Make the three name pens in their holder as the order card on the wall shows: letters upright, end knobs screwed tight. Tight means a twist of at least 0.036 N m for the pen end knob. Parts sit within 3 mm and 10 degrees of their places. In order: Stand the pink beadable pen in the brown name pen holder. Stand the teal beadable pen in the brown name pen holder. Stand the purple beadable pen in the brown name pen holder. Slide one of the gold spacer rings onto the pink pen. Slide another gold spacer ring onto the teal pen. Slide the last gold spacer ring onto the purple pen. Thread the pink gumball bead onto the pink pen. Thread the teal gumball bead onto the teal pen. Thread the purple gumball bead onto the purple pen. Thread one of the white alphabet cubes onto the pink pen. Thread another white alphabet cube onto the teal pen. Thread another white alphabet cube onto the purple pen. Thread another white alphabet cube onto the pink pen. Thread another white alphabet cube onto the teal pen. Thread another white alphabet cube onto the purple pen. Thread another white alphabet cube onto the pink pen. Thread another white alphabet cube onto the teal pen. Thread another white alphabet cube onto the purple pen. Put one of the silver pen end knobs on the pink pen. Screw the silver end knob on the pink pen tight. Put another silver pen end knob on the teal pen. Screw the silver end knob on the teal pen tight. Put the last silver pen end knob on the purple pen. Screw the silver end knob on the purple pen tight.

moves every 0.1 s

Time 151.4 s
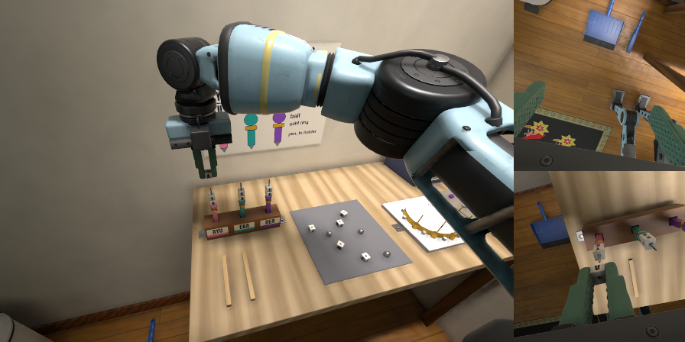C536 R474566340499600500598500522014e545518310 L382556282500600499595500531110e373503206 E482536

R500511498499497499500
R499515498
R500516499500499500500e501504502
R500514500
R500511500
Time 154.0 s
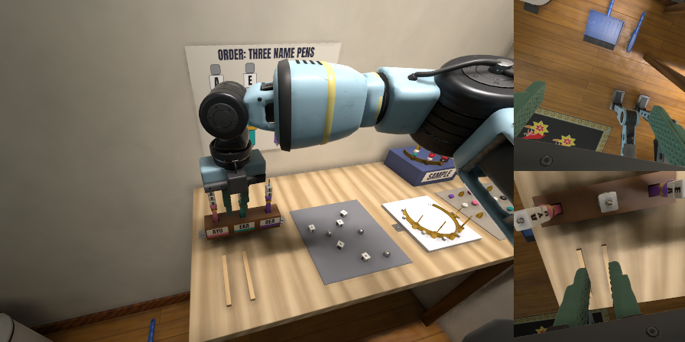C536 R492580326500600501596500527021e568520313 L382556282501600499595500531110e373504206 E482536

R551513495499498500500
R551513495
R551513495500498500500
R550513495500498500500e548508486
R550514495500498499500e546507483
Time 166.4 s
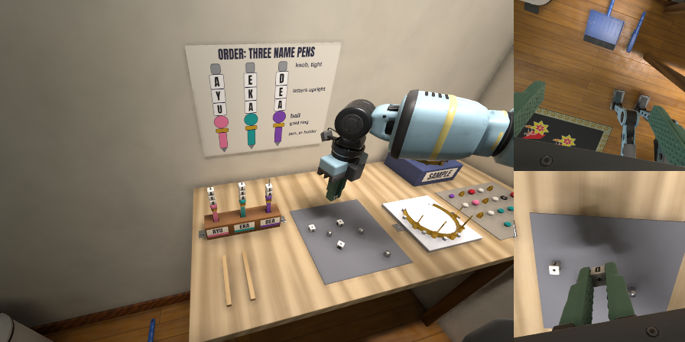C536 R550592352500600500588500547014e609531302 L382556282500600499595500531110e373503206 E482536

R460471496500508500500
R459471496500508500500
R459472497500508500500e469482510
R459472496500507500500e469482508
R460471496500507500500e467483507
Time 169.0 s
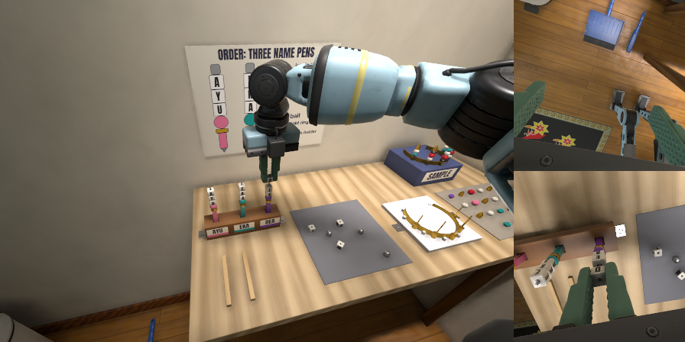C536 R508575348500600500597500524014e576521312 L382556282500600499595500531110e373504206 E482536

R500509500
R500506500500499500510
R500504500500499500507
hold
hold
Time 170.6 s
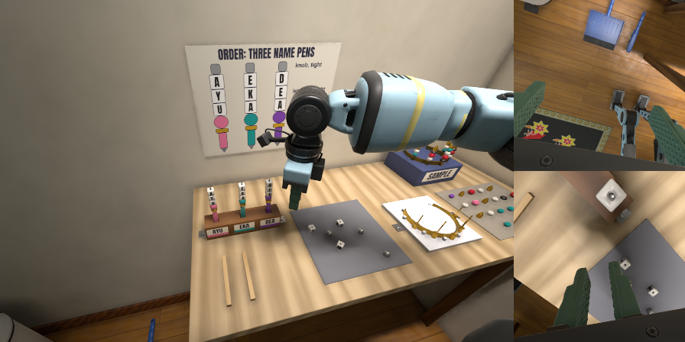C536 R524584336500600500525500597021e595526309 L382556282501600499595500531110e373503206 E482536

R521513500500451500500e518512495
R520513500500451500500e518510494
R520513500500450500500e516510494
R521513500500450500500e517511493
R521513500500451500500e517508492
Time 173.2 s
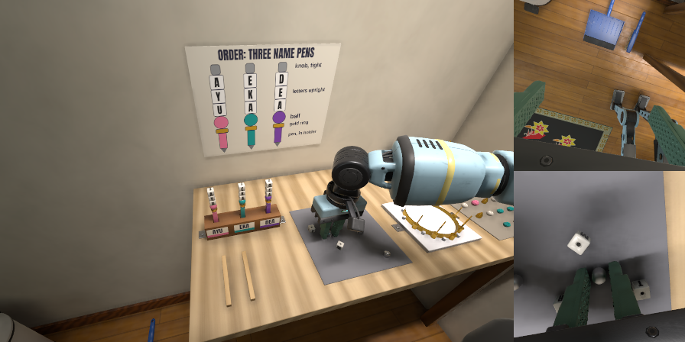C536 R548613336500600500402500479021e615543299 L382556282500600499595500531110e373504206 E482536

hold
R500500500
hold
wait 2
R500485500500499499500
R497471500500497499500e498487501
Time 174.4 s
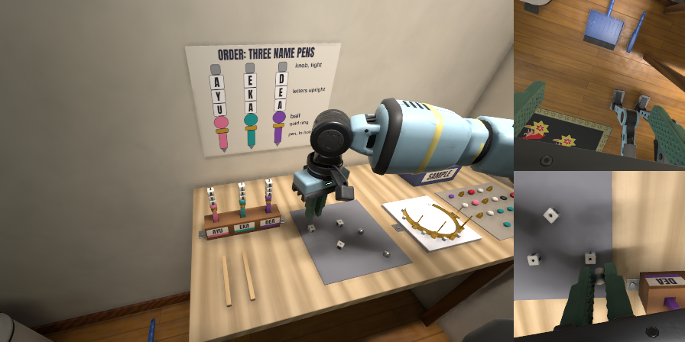C536 R533592337500600500409500458013e603534306 L382556282500600499595500531110e373504206 E482536

R455471502500486500500e460485515
R455471503500486500500e458486513
R456472503500486500500e459487510
R455471502500486501500e458485507
R455471502500486501500
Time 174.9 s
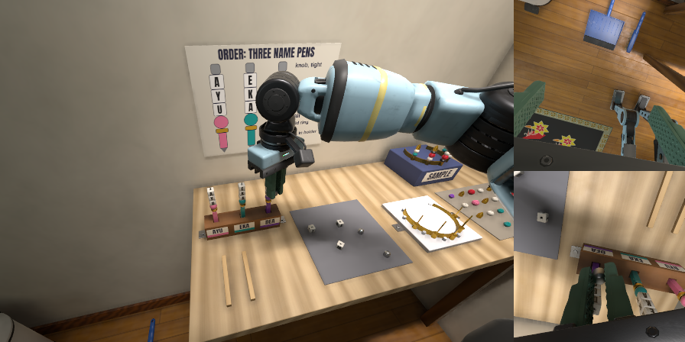C536 R508576338500600499423500436013e580526313 L382556282500600499595500531110e373503206 E482536

R455472502500486500500
R455474503501486500500
R452479503501486500500e449491497
R452486502500486501500e449492494
R459496501500489501500
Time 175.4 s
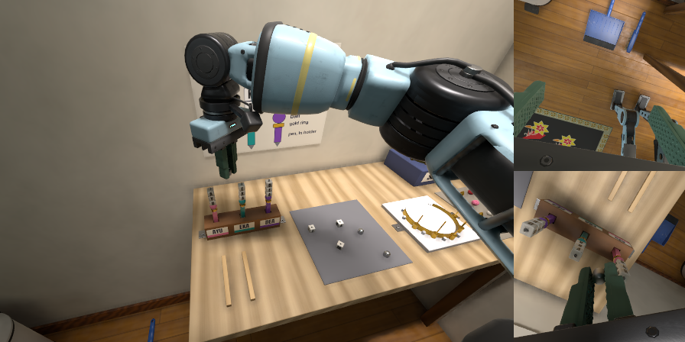C536 R483563339500600499443500418013e554520312 L382556282500600499595500531110e373503206 E482536

R470504502501492500500
R484508502
R494509501500499501500
hold
R500501500500500500500
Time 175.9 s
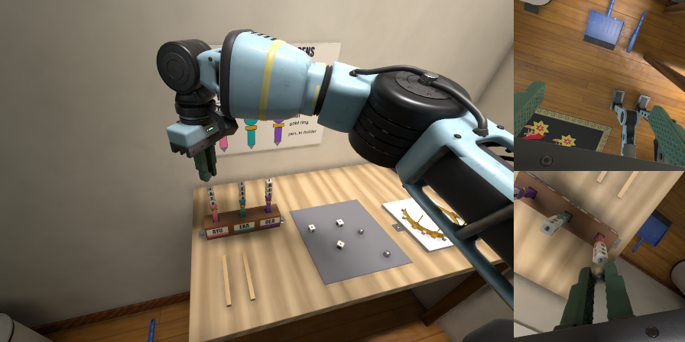C536 R474566340500600500449500414013e545522311 L382556282500600499595500531110e373504206 E482536

hold
hold
R500507500
R499513500
R499516500
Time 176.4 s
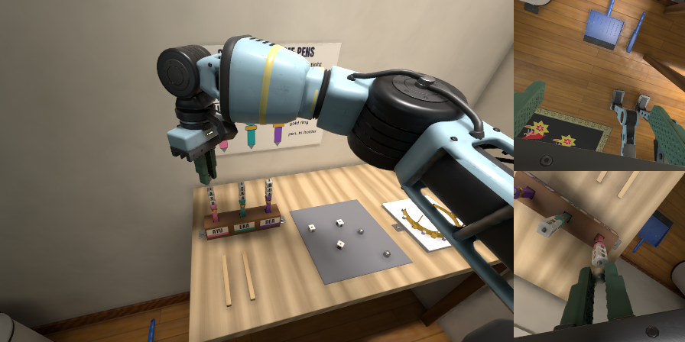C536 R474569340500600500449500414013e545524311 L382556282500600499595500531110e373504206 E482536

R499514500
R499512500
R500509499
R500505499
R500502500
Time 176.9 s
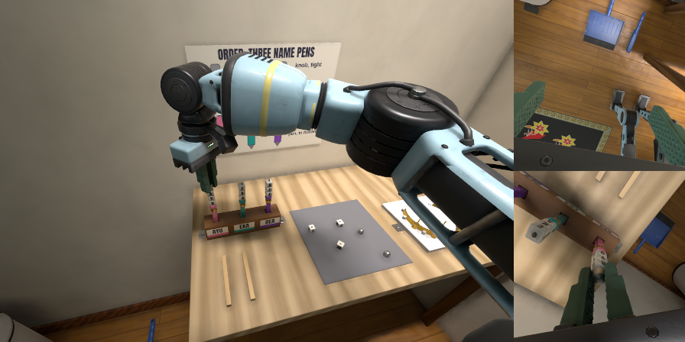C536 R474574340500600500449500414013e545527312 L382556282500600499595500531110e373504206 E482536

hold
hold
R500502500500523500500e501495499
R500502500500547500500
R500502500500557500500
R500502500500558500500e500495499
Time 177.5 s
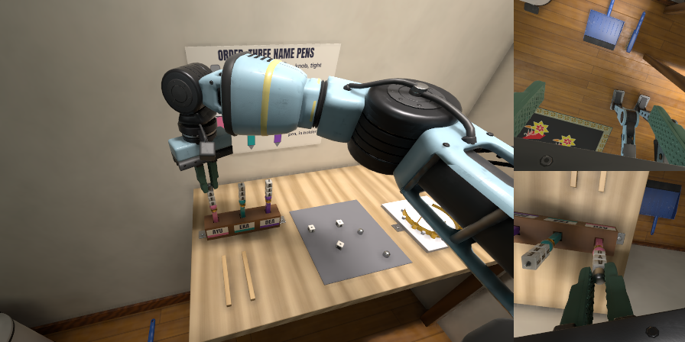C536 R474575340500600500412500453013e545526312 L382556282500600499595500531110e373504206 E482536

R500502500500557499500
R500502500500557499500
R500502500500557500500e500495499
R500502500500557500500
R500502500500558499500
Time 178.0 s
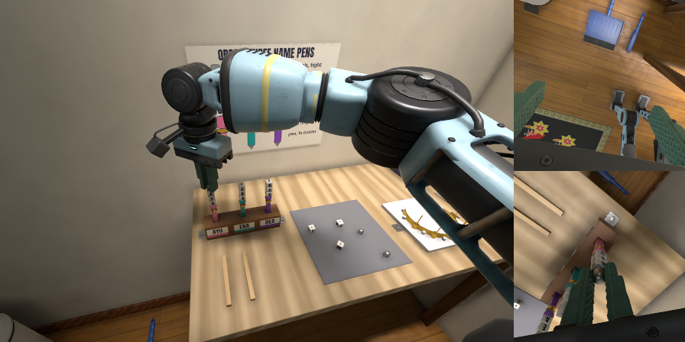C536 R474574340500600500416500555013e545522311 L382556282500600499595500531110e373504206 E482536

R500502500500558499500e497494498
R500502500500557499500
R500502500500557500500
R500502500500558500500e498493498
R501502500500558500500
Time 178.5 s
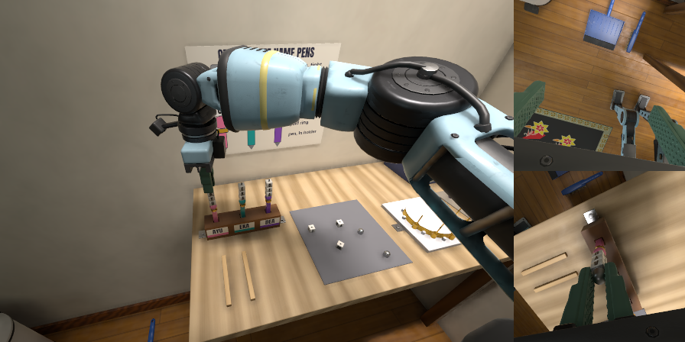C536 R473574340500600500508500600013e544519310 L382556282500600499595500531110e373504206 E482536

R500502500500557499500
R500502500500558499500e497494497
R500502500500558500500
R500502499500557500500e498492497
R500502500500557499500
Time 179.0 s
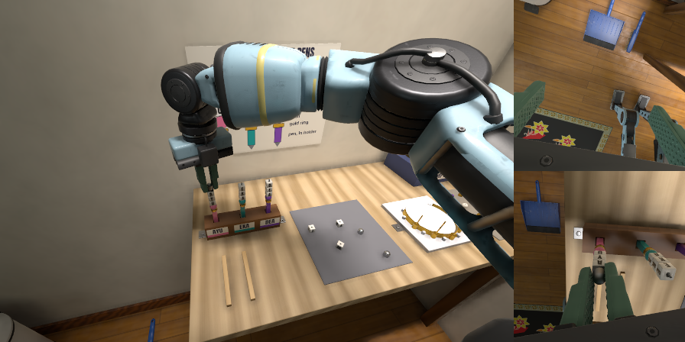C536 R474574340500600500592500540013e544515308 L382556282500600499595500531110e373504206 E482536

R500502500500557499500e497493496
R500502500500558500500e498490495
R501502499500558500500
R501503499500557499500
R500503500500557499500e496493495
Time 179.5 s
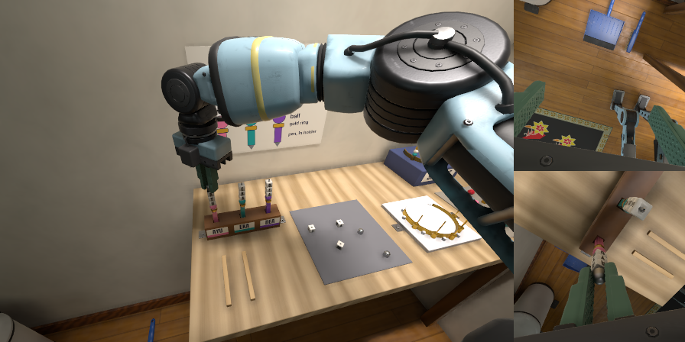C536 R474574340500600500579500439013e542511306 L382556282500600499595500531110e373504206 E482536

R500503500500558499500
R500503500500554499500e495492494
R500503500500534499500
hold
R500503500500502500500
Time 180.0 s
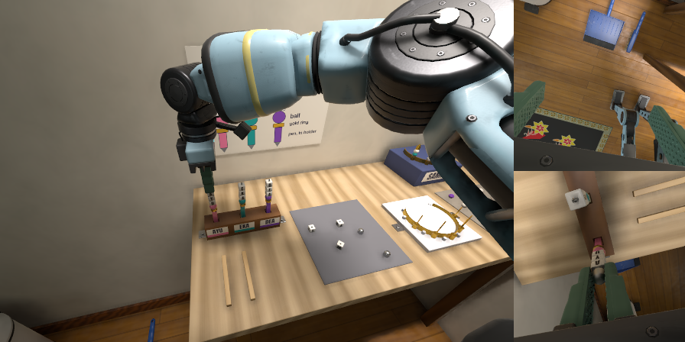C536 R473574340500600500518500402013e540507304 L382556282500600499595500531110e373504206 E482536

hold
hold
R500502500500475500510e505509506
R500501500499451500506
R500500501499442500500
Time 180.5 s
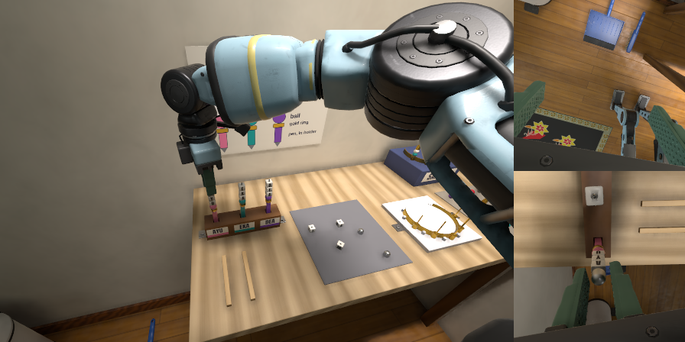C536 R474575340500600500551500414019e542511306 L382556282500600499595500531110e373504206 E482536

R500499500500442501500e504508505
R500499499500443501500
R500499500500443500500
R500500501499442500500e501508503
R500500501499442500500
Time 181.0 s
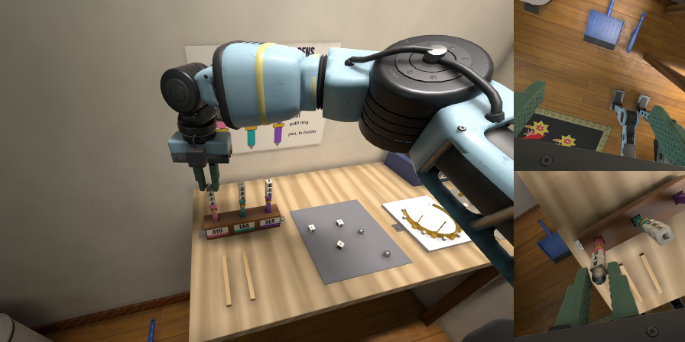C536 R474574340500600500600500504019e544515308 L382556282500600499595500531110e373504206 E482536

R500500500499442501500
R500500500500442501500e502506503
R500500500500443500500
R499500500500443500500
R500500500499443500500e501507502
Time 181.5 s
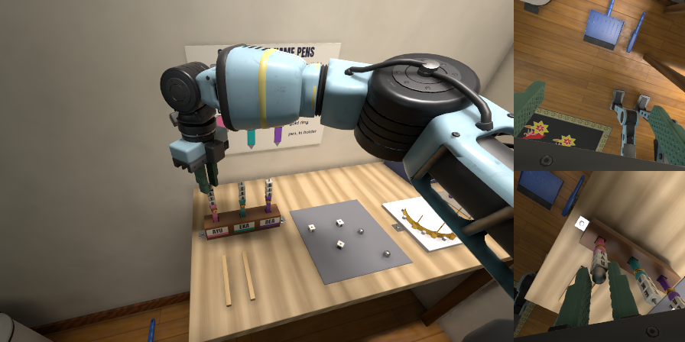C536 R474574340500600500543500590019e545520310 L382556282500600499595500531110e373504206 E482536

R500500500499442501500
R500500500500442501500e500504502
R500501500500442500500
R500500500500443500500e500504501
R500500500500443501500
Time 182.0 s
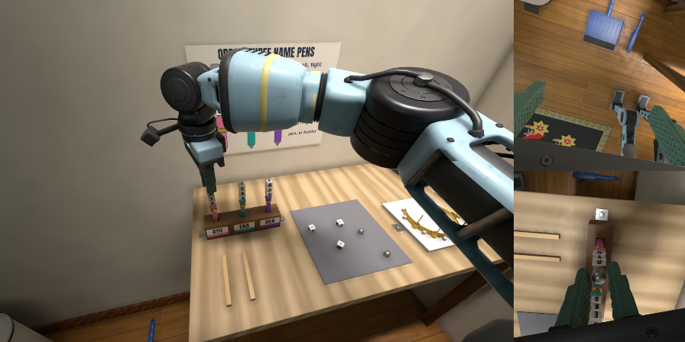C536 R474574340500600500441500581019e545523311 L382556282500600499595500531110e373504206 E482536

R500500500500442501500e500504502
R500500500499442500500
R500500500500442500500
R500500500500443500500e499503501
R500500500500442500500
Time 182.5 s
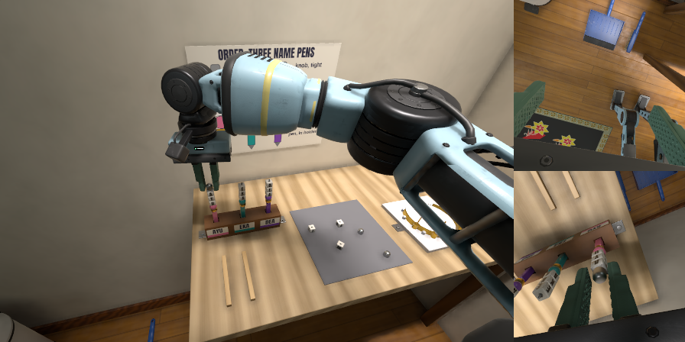C536 R474574340501600500401501486019e545526312 L382556282500600499595500531110e373504206 E482536

R499500500499442501500e500502500
R500501500499443501500
R500499500500447500500
R500499500500466500500
R500500500500492500488
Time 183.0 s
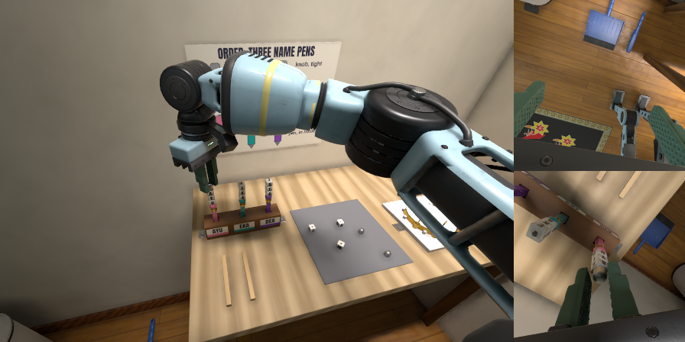C536 R474574340500600500453500412019e545527312 L382556282500600499595500531110e373503205 E482536

R500500500500522500500e501495499
R500500500500546500500
R500500500500556500500
R500501500500557500500e501495499
R500500500501558499500
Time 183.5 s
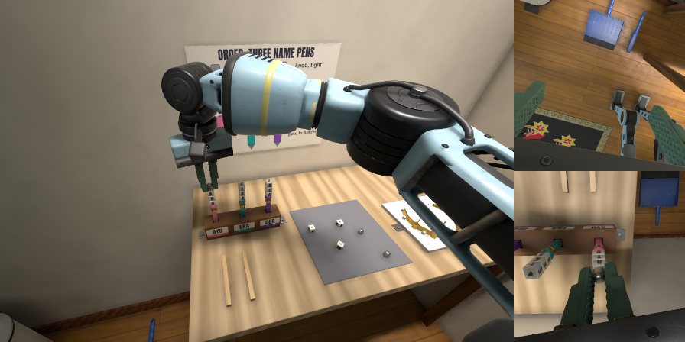C536 R474574340500600500405500469013e545526312 L382556282500600499595500531110e373504206 E482536

R500500499500558499500
R500500500500558500500e501496499
R500501500500557500500
R500501500500557499500e499495498
R500501500500558499500
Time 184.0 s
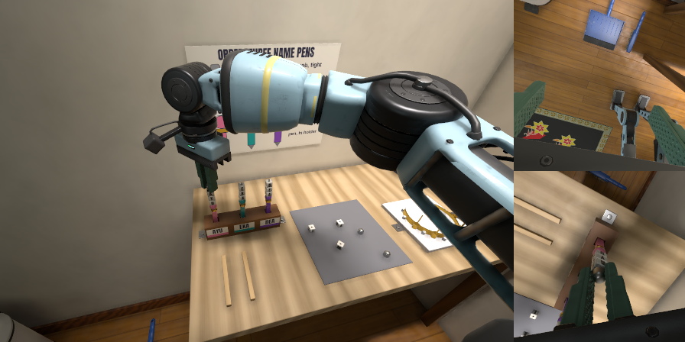C536 R474574340500600500428500569013e545523311 L382556282500600499595500531110e373504206 E482536

R500501500500558499500e498494498
R500501500500557499500
R500501499500557500500
R500501499501558500500e500492498
R500501500500558499500
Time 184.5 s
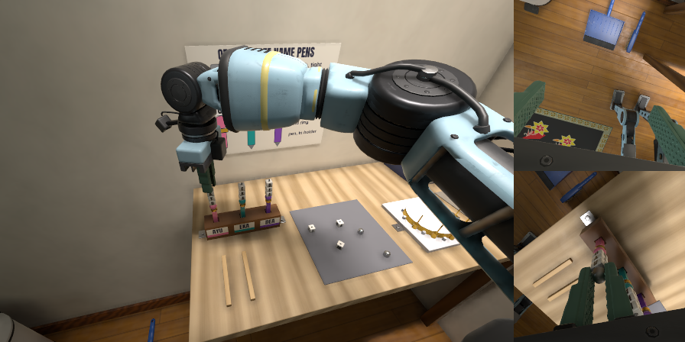C536 R474574340500600501527499596013e545520310 L382556282500600499595500531110e373504206 E482536

R500501500500558499500
R501501500500557500500e499493498
R501501500500557500500
R500501500500558500500
R500501500500558499500e497492496
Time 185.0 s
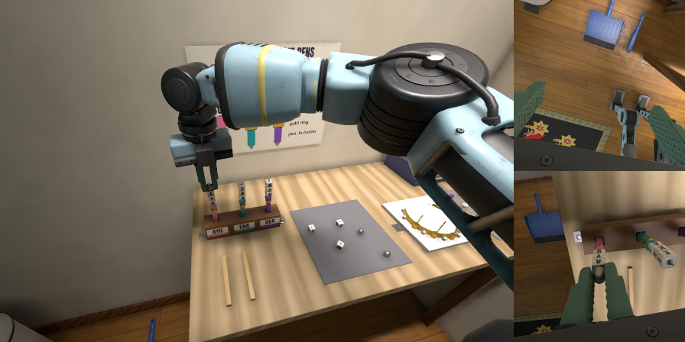C536 R474574340500600500598500521013e544517309 L382556282500600499595500531110e373504206 E482536

R500501500500558499500
R500501500501558499500e497492496
R500501500501558499500
R500501500500557500500e497490495
R500501500500557500500
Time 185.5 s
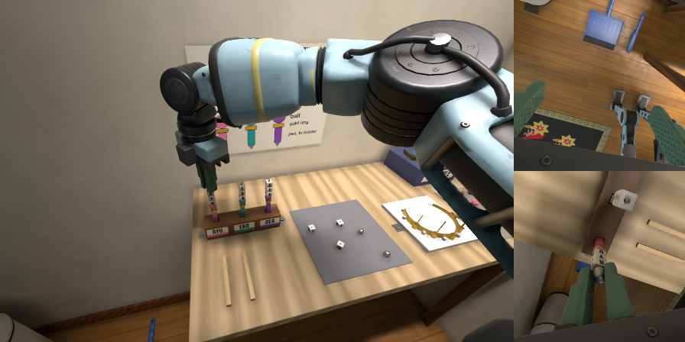C536 R473574340500600500565500424013e542512307 L382556282500600499595500531110e373504206 E482536

R500501500500554499500
R501501500500534499500
R501501500500512500500
hold
hold
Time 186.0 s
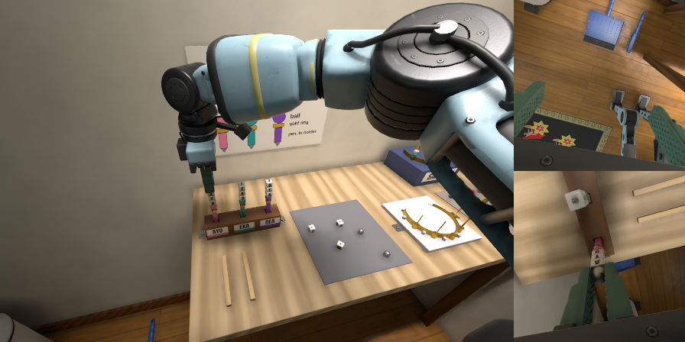C536 R474574340500600500518500402013e542510306 L382556282500600499595500531110e373504206 E482536

R500501500500475500510e499503502
R500501500500451500506
R500501500500442500500e502507504
R500499500499442500500
R500499500499443500500
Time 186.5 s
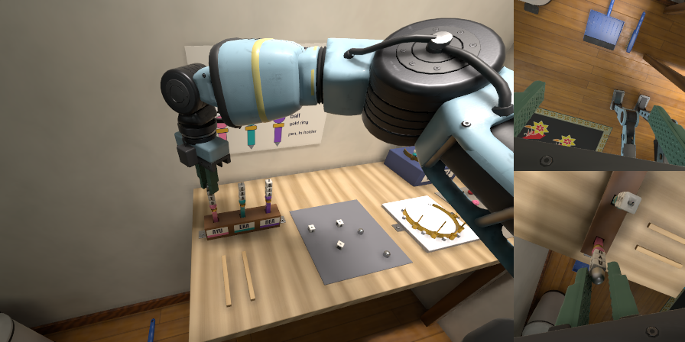C536 R474574340500600500582500443019e543513307 L382556282500600499595500531110e373504206 E482536

R500500500499443501500e503508504
R500500500500442501500
R500500500500442500500
R500500500500442500500e500507503
R500500501499443500500
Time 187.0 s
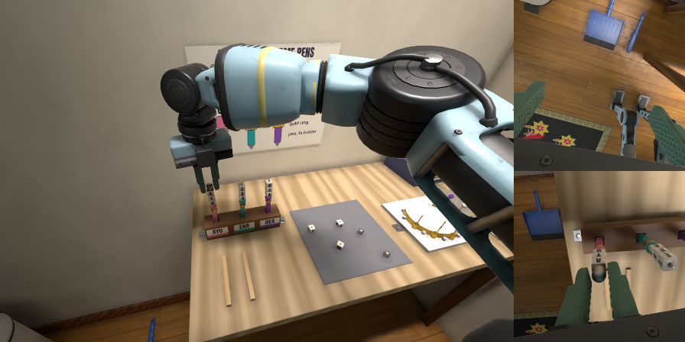C536 R474574340500600500589500546019e544518309 L382556282500600499595500531110e373504206 E482536

R500500500499443500500e501507502
R500500500499442501500
R500499500500442501500e502504502
R500500500500443500500
R499500500500443500500
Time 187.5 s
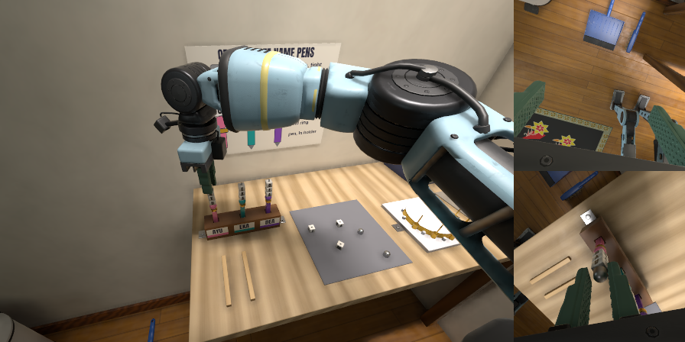C536 R474574340500600500502500600019e545521311 L382556282500600499595500531110e373504206 E482536

R500501500499442500500e500505501
R500500500499442501500
R500499500500442501500
R500500500500442500500e499504501
R500501500500442500500
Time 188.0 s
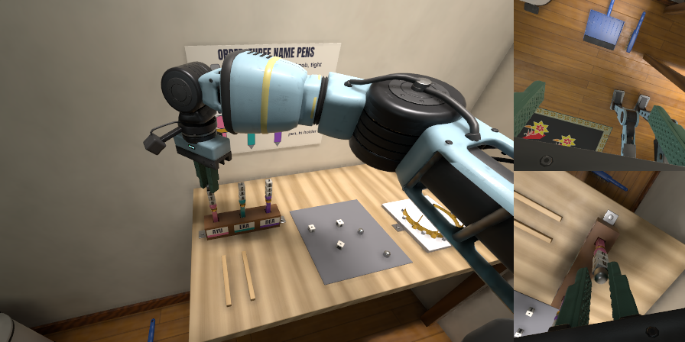C536 R474574340500600500412500548019e545524311 L382556282500600499595500531110e373504206 E482536

R499500500500443501500e500502501
R500500500499443501500
R500499500500442500500
R500501500500442500500e499505501
R500500500500443500500
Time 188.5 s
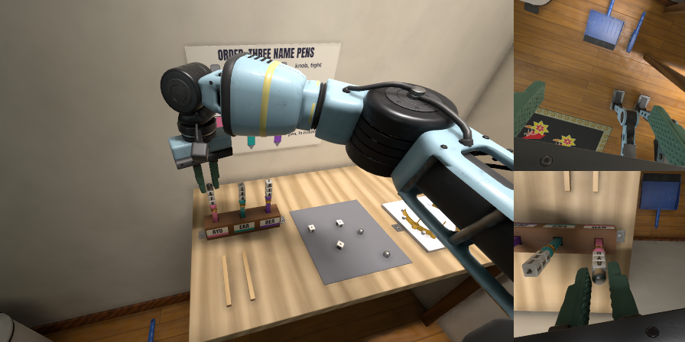C536 R474574340500600500416500445019e545527312 L382556282500600499595500531110e373504206 E482536

R500499500500447501500e501502501
R500500500499466501500
R500501500500491500488
R500500500500522499500
R500500500500546500500e501495499
